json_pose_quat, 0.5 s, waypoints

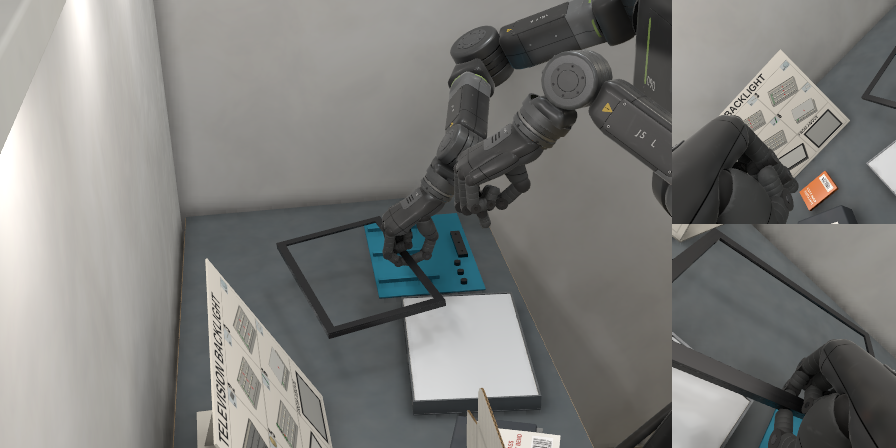R 464 -64 877, -2 0 -100, 100 5 -2, 0, tips 17 37 105, 20 48 107, 6 45 63, -10 42 56, -22 42 51. L 416 330 1162, 0 0 -100, -98 20 0, 0, tips 21 -44 80, 18 -48 125, 6 -43 74, -10 -40 66, -22 -39 60. Base. Camera 693 1589 1827, -6 -89 -46, -99 9 -5
{"right": {"position": [0.464, -0.064, 0.877], "rotation": [0.005, -0.688, -0.726, 0.007], "gripper": 0.000, "thumb": [0.017, 0.037, 0.105], "index": [0.020, 0.048, 0.107], "middle": [0.006, 0.045, 0.063], "ring": [-0.010, 0.042, 0.056], "little": [-0.022, 0.042, 0.051]}, "left": {"position": [0.416, 0.330, 1.162], "rotation": [0.001, 0.633, -0.775, 0.000], "gripper": 0.000, "thumb": [0.021, -0.044, 0.080], "index": [0.018, -0.048, 0.125], "middle": [0.006, -0.043, 0.074], "ring": [-0.010, -0.040, 0.066], "little": [-0.022, -0.039, 0.060]}, "base": [0.000, 0.000, 0.000]}

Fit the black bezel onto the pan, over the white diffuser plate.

{"right": {"position": [0.340, -0.051, 0.876], "rotation": [0.008, -0.714, -0.700, 0.007], "thumb": [0.019, 0.047, 0.101], "index": [0.022, 0.038, 0.100], "little": [-0.021, 0.041, 0.052]}, "left": {"thumb": [0.021, -0.045, 0.080], "middle": [0.006, -0.043, 0.075], "little": [-0.023, -0.038, 0.060]}}
